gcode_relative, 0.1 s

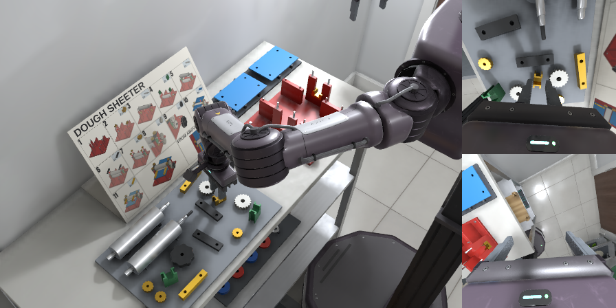R 445 -376 217, 0 0 -100, -33 -94 1, 110. L 433 368 55, 0 0 -100, 97 -23 0, 26. Base. Camera -117 969 1206, 41 -48 -77, -77 -64 0

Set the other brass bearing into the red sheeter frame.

T2 G91 G1 X-0.9 Y0.1 Z-4.3 A0.0 B0.0 C-0.7 S26.4
